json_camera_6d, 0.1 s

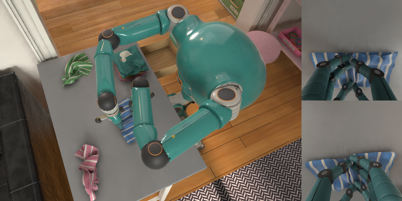R -149 105 1115, 8 43 90, -47 -78 41, 0, tips 0 -9 145, 12 3 146, -12 3 147. L -72 64 1139, -13 52 84, 47 78 -41, 0, tips 0 6 145, 12 -11 145, -12 -6 148. Base. Camera 1740, 2 -50 -87
{"right": {"position": [-0.149, 0.105, 1.115], "rotation": [-0.881, 0.451, -0.140, -0.467, -0.783, 0.411], "gripper": 0.000, "thumb": [0.000, -0.009, 0.145], "index": [0.012, 0.003, 0.146], "middle": [-0.012, 0.003, 0.147]}, "left": {"position": [-0.072, 0.064, 1.139], "rotation": [0.870, -0.346, 0.350, 0.475, 0.779, -0.410], "gripper": 0.000, "thumb": [0.000, 0.006, 0.145], "index": [0.012, -0.011, 0.145], "middle": [-0.012, -0.006, 0.148]}, "base": [0.000, 0.000, 0.000]}

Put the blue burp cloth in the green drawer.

{"right": {"position": [-0.150, 0.106, 1.118], "rotation": [-0.882, 0.450, -0.139, -0.465, -0.784, 0.410], "gripper": 0.000, "thumb": [0.000, 0.015, 0.131], "index": [0.012, -0.013, 0.137], "middle": [-0.012, -0.019, 0.135]}, "left": {"position": [-0.071, 0.067, 1.142], "rotation": [0.871, -0.348, 0.346, 0.475, 0.777, -0.414], "gripper": 0.000, "thumb": [0.000, -0.019, 0.130], "index": [0.012, 0.005, 0.139], "middle": [-0.012, 0.016, 0.136]}, "base": [0.000, 0.000, 0.000]}
